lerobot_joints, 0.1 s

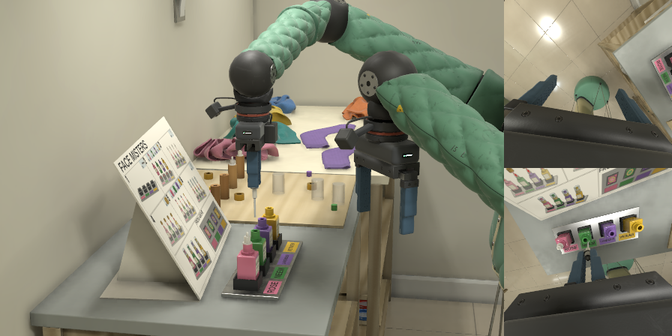R joints 118 7 -101 95 117 -82 85, 652 220 198, 0 -1 -100, -3 -100 1, 10. L joints 110 97 -76 134 113 -116 76, 395 519 235, 0 0 -100, 57 -82 0, 110. Torso joints 492. Camera 370 1768 642, 18 -95 -26, -98 -18 -1
{"right_j1.pos": 118.0, "right_j2.pos": 7.2, "right_j3.pos": -100.9, "right_j4.pos": 95.0, "right_j5.pos": 116.9, "right_j6.pos": -81.5, "right_j7.pos": 84.6, "right_grip.pos": 10, "left_j1.pos": 110.3, "left_j2.pos": 97.4, "left_j3.pos": -75.7, "left_j4.pos": 134.4, "left_j5.pos": 113.2, "left_j6.pos": -115.7, "left_j7.pos": 76.4, "left_grip.pos": 100, "t1.pos": 492.3}

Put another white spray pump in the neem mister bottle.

{"right_j1.pos": 117.6, "right_j2.pos": 6.5, "right_j3.pos": -101.2, "right_j4.pos": 94.9, "right_j5.pos": 116.6, "right_j6.pos": -80.7, "right_j7.pos": 85.1, "right_grip.pos": 0, "left_j1.pos": 110.3, "left_j2.pos": 97.4, "left_j3.pos": -75.7, "left_j4.pos": 134.4, "left_j5.pos": 113.2, "left_j6.pos": -115.7, "left_j7.pos": 76.5, "left_grip.pos": 100, "t1.pos": 492.4}
